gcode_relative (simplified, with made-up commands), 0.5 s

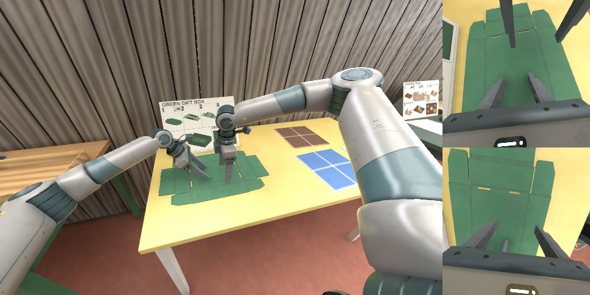R 581 -182 60, 5 0 -100, -100 8 -5, 99. L 647 -104 19, -4 -59 -81, -100 7 0, 60. Base. Head -17 35. Camera 137 -26 520, 78 -24 -58, -30 -95 0

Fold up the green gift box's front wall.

T1 G91 G1 X-29.5 Y7.1 Z-19.1 A0.1 B0.3 C0.5 S98.9
T2 G91 G1 X0.0 Y0.0 Z0.0 A0.0 B0.0 C0.0 S60.0
